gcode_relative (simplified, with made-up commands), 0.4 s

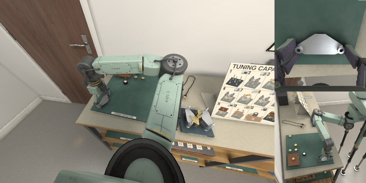R 556 282 25, 0 0 -100, -100 8 0, 96. Base. Camera 235 12 495, 67 10 -74, 15 -99 0

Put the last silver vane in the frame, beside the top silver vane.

G91 G1 X-5.5 Y-46.8 Z52.2 A0.0 B0.0 C0.0 S87.5
